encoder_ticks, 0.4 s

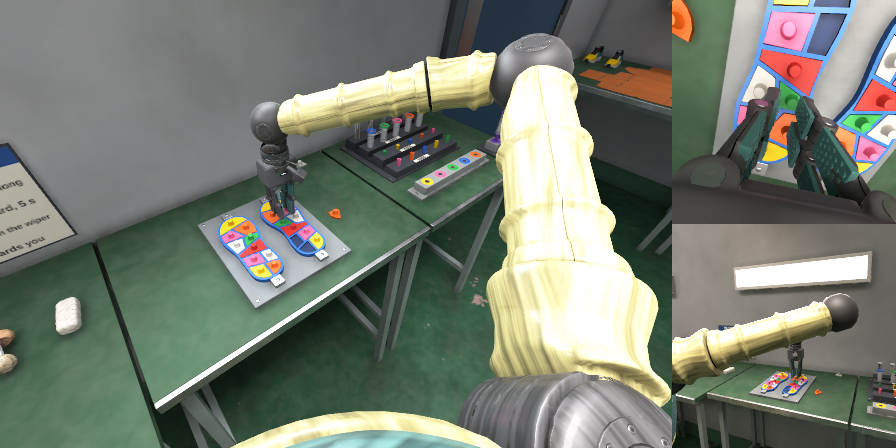R joints 113 50 57 103 -78 -73 -140, 743 -281 930, -1 1 -100, -12 99 1, 19. Torso joints 628. Base. Camera 118 -45 1482, 61 -39 -68, -54 -84 0
3331,2615,2702,3224,1158,1221,459,19,628,0,0,2048

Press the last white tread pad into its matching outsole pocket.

3316,2585,2690,3047,1204,1221,704,26,628,0,0,2048
